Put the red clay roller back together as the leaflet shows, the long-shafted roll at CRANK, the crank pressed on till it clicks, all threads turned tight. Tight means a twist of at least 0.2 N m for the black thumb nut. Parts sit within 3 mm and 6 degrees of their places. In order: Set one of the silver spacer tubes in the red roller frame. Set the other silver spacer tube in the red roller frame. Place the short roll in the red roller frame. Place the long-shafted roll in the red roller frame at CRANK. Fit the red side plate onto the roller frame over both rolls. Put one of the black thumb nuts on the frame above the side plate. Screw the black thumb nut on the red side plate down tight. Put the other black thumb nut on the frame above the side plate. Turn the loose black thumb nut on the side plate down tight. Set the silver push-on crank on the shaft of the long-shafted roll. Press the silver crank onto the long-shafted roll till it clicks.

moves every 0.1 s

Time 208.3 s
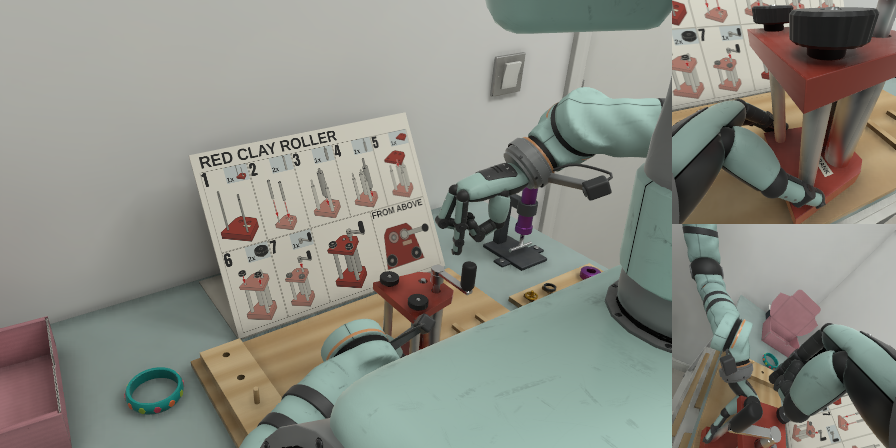C529 R536596407470594485407467483000t518537567i515539604m505537562e638559395 L521649418559574534552498414076t515505604i520418607m505415607e466623321

R499489499 L498501499t497488501i500505501m500505500
R499479499 Lt500501500i500499500m500499500
R500469499 L499500499t499501500m500498499
R500465498 Lt499501500i500498499m500497499
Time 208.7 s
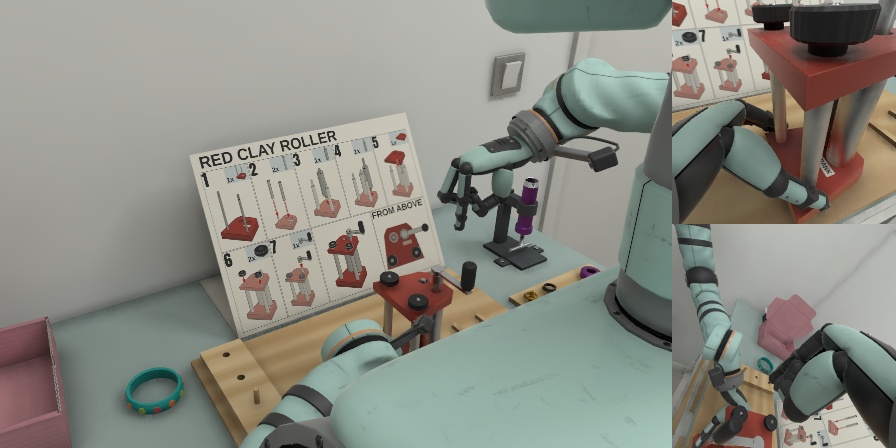C529 R536586407470594485407468483000t518537567i515539604m505537562e638555395 L521649418558574534552499414080t517508604i520417606m506414606e466623321

R499471498 Lt498501500i500497499m500497499
R499479498 L499499498t497504499i500492497m500494497
R500488499e499495500 L495494496t495507497i499489494m499495497
Re499496500 L489487493t494507497i498489495m498497499
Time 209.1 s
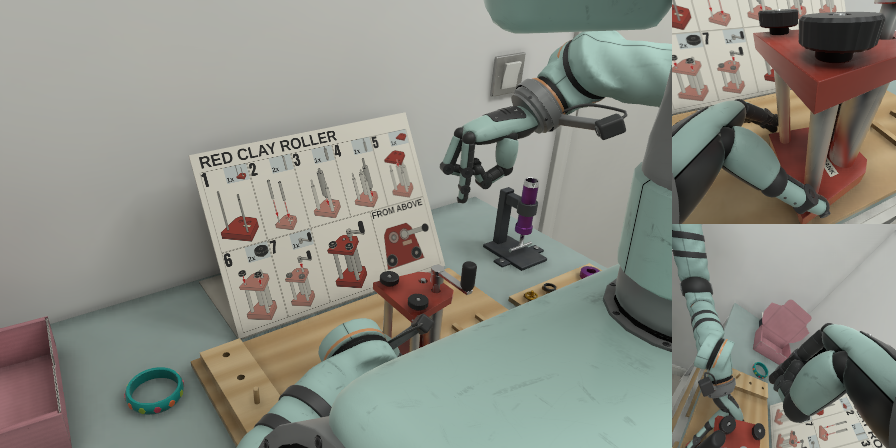C529 R536579407470594485407467483000t518537567i515539604m505537562e638551395 L519648417557574534552500415081t514513602i519410604m505408604e465623320

R499499498 L485482491t496504498i498495497m498499500
L482480489t499500500i499499500
L477481486t501499501m499499500
L473484484
